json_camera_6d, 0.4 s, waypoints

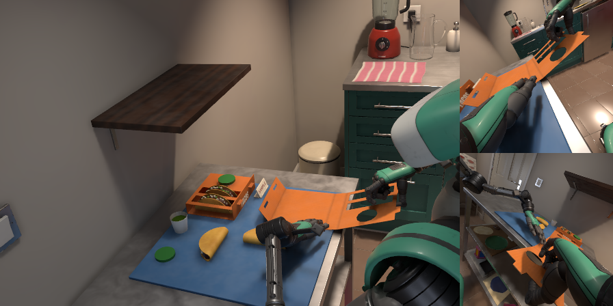R 426 152 1268, -17 96 22, -98 -15 -12, 31, tips 16 15 107, 16 79 108, 6 44 75, -10 40 66, -22 39 60. L 227 274 1246, 41 79 46, -32 59 -74, 30, tips 56 -104 74, 27 -143 97, 4 -154 102, -18 -145 97, -40 -123 85. Base. Camera 827, -12 -88 -46
{"right": {"position": [0.426, 0.152, 1.268], "rotation": [0.077, 0.236, -0.969, -0.982, -0.151, -0.115], "gripper": 0.031, "thumb": [0.016, 0.015, 0.107], "index": [0.016, 0.079, 0.108], "middle": [0.006, 0.044, 0.075], "ring": [-0.010, 0.040, 0.066], "little": [-0.022, 0.039, 0.060]}, "left": {"position": [0.227, 0.274, 1.246], "rotation": [0.856, -0.158, -0.492, -0.316, 0.594, -0.740], "gripper": 0.030, "thumb": [0.056, -0.104, 0.074], "index": [0.027, -0.143, 0.097], "middle": [0.004, -0.154, 0.102], "ring": [-0.018, -0.145, 0.097], "little": [-0.040, -0.123, 0.085]}, "base": [0.000, 0.000, 0.000]}

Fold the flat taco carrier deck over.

{"right": {"position": [0.378, 0.093, 1.255], "rotation": [0.095, 0.211, -0.973, -0.989, -0.093, -0.117], "gripper": 0.031, "thumb": [0.016, 0.015, 0.108], "index": [0.015, 0.078, 0.108], "middle": [0.006, 0.044, 0.075], "ring": [-0.009, 0.040, 0.066], "little": [-0.021, 0.039, 0.060]}, "left": {"position": [0.229, 0.278, 1.247], "rotation": [0.851, -0.163, -0.499, -0.330, 0.572, -0.751], "gripper": 0.030, "thumb": [0.056, -0.104, 0.074], "index": [0.027, -0.143, 0.097], "middle": [0.004, -0.153, 0.102], "ring": [-0.016, -0.138, 0.105], "little": [-0.040, -0.122, 0.085]}, "base": [0.000, 0.000, 0.001]}
